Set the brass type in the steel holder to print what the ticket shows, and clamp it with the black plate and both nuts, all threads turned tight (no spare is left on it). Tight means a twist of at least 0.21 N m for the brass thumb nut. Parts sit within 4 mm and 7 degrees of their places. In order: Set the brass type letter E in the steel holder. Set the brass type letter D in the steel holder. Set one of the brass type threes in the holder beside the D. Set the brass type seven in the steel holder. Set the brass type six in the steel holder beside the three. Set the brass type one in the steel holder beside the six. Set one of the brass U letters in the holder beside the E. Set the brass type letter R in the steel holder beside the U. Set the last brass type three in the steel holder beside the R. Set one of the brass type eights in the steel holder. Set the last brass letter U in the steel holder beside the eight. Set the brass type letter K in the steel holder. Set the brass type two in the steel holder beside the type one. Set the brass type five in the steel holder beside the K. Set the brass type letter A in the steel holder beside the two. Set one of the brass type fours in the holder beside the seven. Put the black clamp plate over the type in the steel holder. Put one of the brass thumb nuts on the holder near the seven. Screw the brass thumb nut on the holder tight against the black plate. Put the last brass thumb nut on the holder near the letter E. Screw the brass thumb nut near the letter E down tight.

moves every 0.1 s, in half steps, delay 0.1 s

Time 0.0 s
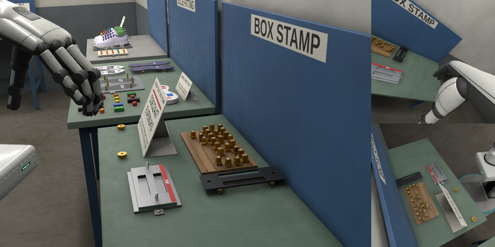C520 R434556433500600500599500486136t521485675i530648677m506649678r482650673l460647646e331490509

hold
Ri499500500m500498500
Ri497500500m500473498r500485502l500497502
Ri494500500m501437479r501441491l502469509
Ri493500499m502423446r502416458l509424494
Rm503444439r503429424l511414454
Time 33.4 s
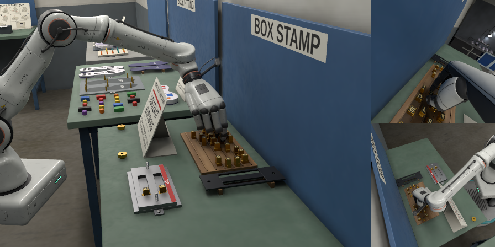C520 R521629563521598501532494405003t521548677i522583679m509562605r486557594l470555585e403536551

Rt501506498i501495498m500500496r499501497l500501497
R498496500t501508498r500500496l501500496
R498488500m500500495r500500496l501500496
R498478498t501506499m500500495r500500496l501501496
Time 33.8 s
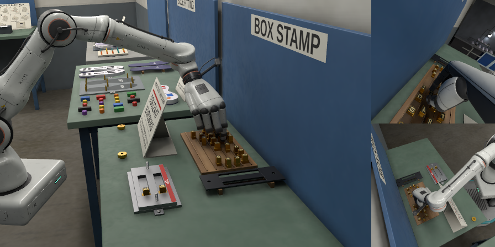C520 R521629563521598501532494405002t521549676i523582678m509562602r486557590l470555582e402536551

R494464492502502500500i501495498r500500496l500501497
R487458482502510500500m500500496r500501496l500501497
R473466459502526500500i500495499m500500496l500501497
R460480437504542500500
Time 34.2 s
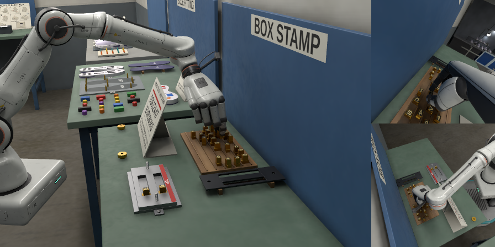C520 R519621560522598501526495404002t521549677i523582678m509563597r486557586l470557578e400534549

R449490416506554500500r499502498
R441494404506562500500
R439496402506566500500
R439498402506566500500
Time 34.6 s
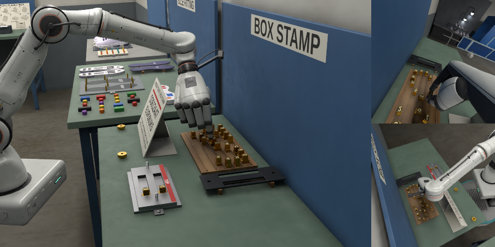C520 R508619542522597497486500401002t521549677i522582679m509563595r486559584l470557576e399532543

R437498402506564498500
R437498402506564498500
R439498402506566498500
R439498402506566498500
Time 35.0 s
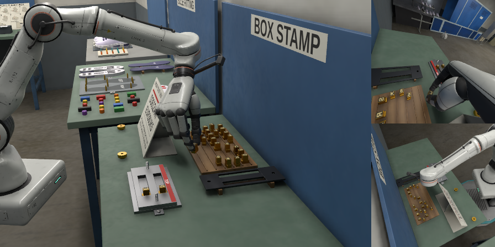C520 R497619524522597493447506416002t521549677i522582679m509563595r486559584l470557576e398530537

R439498404506564496500
R439500404506564494500
R441504408506560494500
R445510414506556496500
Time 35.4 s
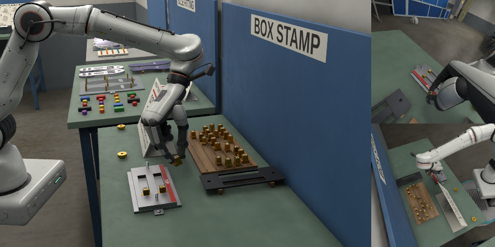C520 R483619500522597487411514456002t521549677i522582679m509563595r486559584l470557576e396528526

R458510435504542496500
R473510459502526498500
R487504482500512500500
hold
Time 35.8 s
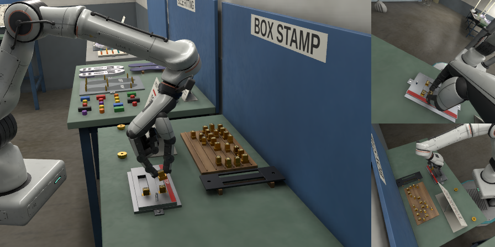C520 R475622488521597484403518481002t521549677i522582679m509563595r486559584l470557576e395528521

hold
hold
hold
R496498500
hold
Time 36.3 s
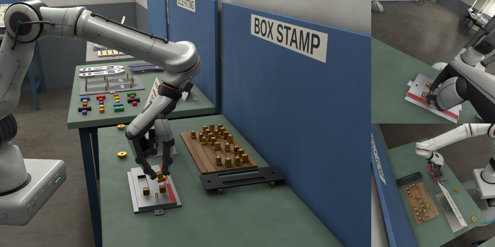C520 R475622488520597484403517482002t521549677i522582679m509563595r486559584l470557576e395528521

R498504502
R500512502500498500500
R500520502
R498520500
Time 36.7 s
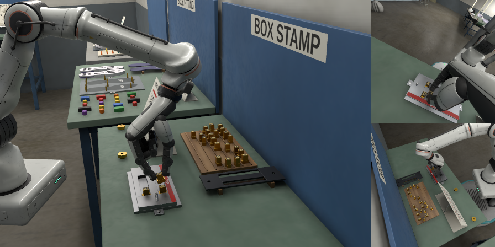C520 R475624488520597484403517481002t521549677i522582679m509563595r486559584l470557576e396528521

R498516500
R496508500
R496504500
R496500498500500502500
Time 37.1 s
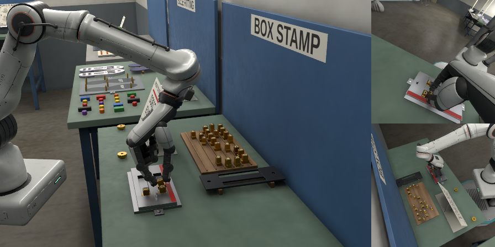C520 R475627488520597484403517481002t521549677i522582679m509563595r486559584l470557576e396528521

R500500498498500514500
R506500500495500524500
R510502502495500528500
R510502502493500526500
